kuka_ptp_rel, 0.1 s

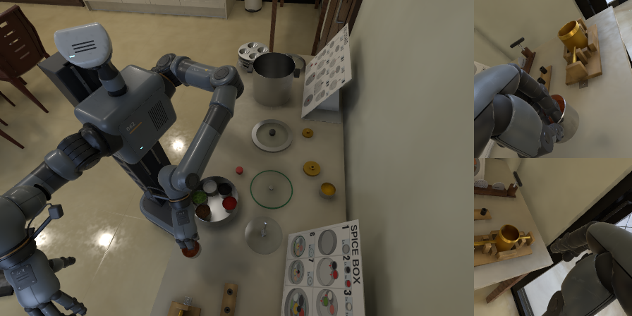R joints -33 75 70 134 78 -103 50, 355 -487 308, 0 1 -100, 83 -55 0, 96, tips 17 -13 122, 29 106 123, 6 107 125, -18 107 121. L joints 104 20 -84 85 -108 49 -127, 460 -255 129, 8 -8 -99, -69 71 -11, 0, tips 17 -42 121, 24 -58 123, 6 -56 122, -14 -43 56. Torso joints 559. Base. Camera 727 -327 898, -31 45 -84, 87 50 -5

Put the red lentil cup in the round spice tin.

L: PTP_REL {A1 -0.41, A2 4.50, A3 -0.30, A4 4.64, A5 -0.26, A6 -0.30, A7 0.32}
